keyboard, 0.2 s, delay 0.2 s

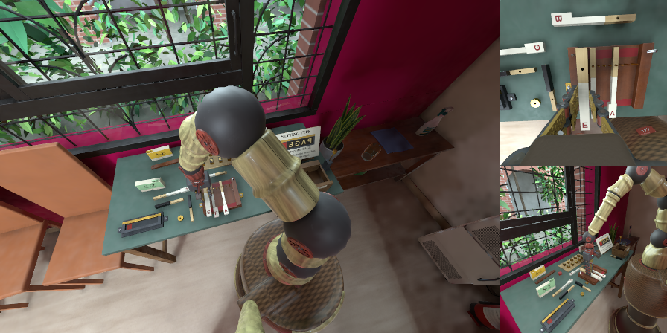R -212 818 355, 1 100 -3, 97 0 25, 21. Base. Camera 905, 0 84 54, 100 0 0

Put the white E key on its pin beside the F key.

> d1 w2 x10
